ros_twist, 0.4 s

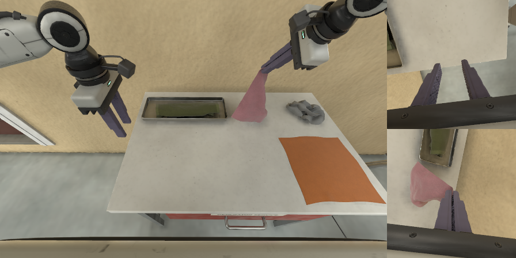R 600 -238 1072, 53 20 -82, 83 5 55, 2. L 427 211 983, 0 0 -100, -100 0 0, 42. Base. Head 0 52. Camera 145 0 1331, 62 0 -79, 0 -100 0

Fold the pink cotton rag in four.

right_twist: {linear: {x: -0.060, y: 0.038, z: 0.066}, angular: {x: 0.15, y: -0.10, z: -0.04}}
right_gripper: {position: 0.000}
left_twist: {linear: {x: 0.000, y: 0.000, z: 0.000}, angular: {x: 0.00, y: 0.00, z: 0.00}}
left_gripper: {position: 0.042}
cmd_vel: {linear: {x: 0.000, y: 0.000}, angular: {z: 0.000}}
head: {pan: 0.00, tilt: 0.00}
